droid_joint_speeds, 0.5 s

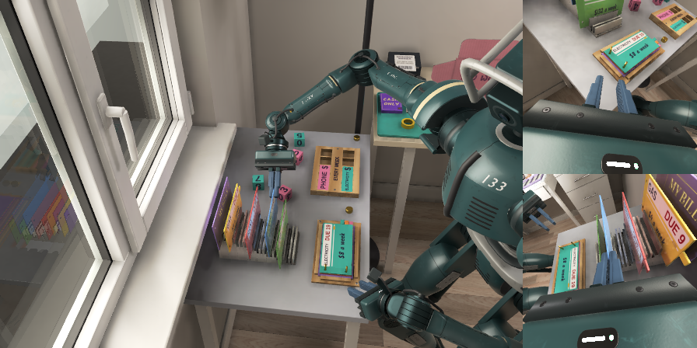R joints 63 81 -86 87 -28 54 -90, 454 -353 129, 31 78 -54, 90 -42 -9, 2. L joints -3 13 -26 122 -132 71 -42, 341 -23 70, 21 -80 -57, -97 -26 0, 25. Torso joints 352. Base. Camera 730 650 1161, -17 -72 -68, -96 28 -5

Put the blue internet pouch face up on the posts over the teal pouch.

[0.21, 0.03, 0.10, 0.02, -0.13, 0.44, 0.89, 1.00, 0.00, 0.00, 0.00, 0.00, 0.00, 0.00, 0.00, 0.77, 0.000, 0.000, 0.000, 0.000]
